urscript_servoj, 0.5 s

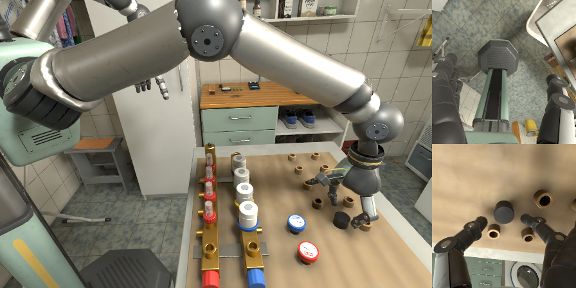R joints -49 129 -9 61 -35 49 45, 475 -724 56, 1 -1 -100, 52 86 0, 49, tips 0 -34 144, 23 102 129, 0 33 146, -23 102 129. L joints 136 6 -105 106 -65 41 -76, 409 -47 239, 0 0 -100, 0 -100 0, 126, tips 0 76 145, 23 -74 147, 0 -74 147, -23 -74 147. Torso joints 737. Base. Camera 6 -771 482, 60 61 -52, 69 -72 -4
servoj([-0.8623, 2.2435, -0.1615, 1.0578, -0.6100, 0.8552, 0.7811]) # right
rq_move(155) # right
set_thumb([0.000, -0.034, 0.144]) # right
set_index([0.023, 0.102, 0.129]) # right
set_middle([0.000, 0.033, 0.146]) # right
set_ring([-0.023, 0.102, 0.129]) # right
servoj([2.3818, 0.0966, -1.8396, 1.8546, -1.1415, 0.7208, -1.3344]) # left
rq_move(0) # left
set_thumb([0.000, 0.076, 0.145]) # left
set_index([0.023, -0.074, 0.147]) # left
set_middle([0.000, -0.074, 0.147]) # left
set_ring([-0.023, -0.074, 0.147]) # left
set_torso([0.737])
set_base([0.000, 0.000, 0.0000])

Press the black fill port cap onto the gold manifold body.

servoj([-0.9176, 2.2262, -0.1284, 1.0470, -0.5833, 0.8298, 0.7970]) # right
rq_move(166) # right
set_thumb([0.000, -0.032, 0.145]) # right
set_index([0.023, 0.102, 0.128]) # right
set_middle([0.000, 0.030, 0.147]) # right
set_ring([-0.023, 0.103, 0.130]) # right
servoj([2.3819, 0.0970, -1.8391, 1.8554, -1.1415, 0.7205, -1.3339]) # left
set_base([0.000, 0.000, -0.0002])
